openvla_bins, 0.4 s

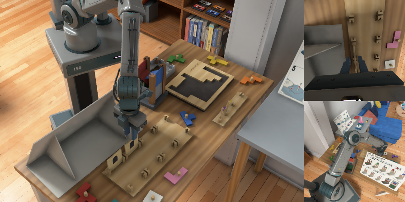R -75 118 1247, -1 71 70, 77 45 -45, 24. Base. Camera 1079, 1 -71 -71

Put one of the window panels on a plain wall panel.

128 135 134 128 128 128 56 128 128 128
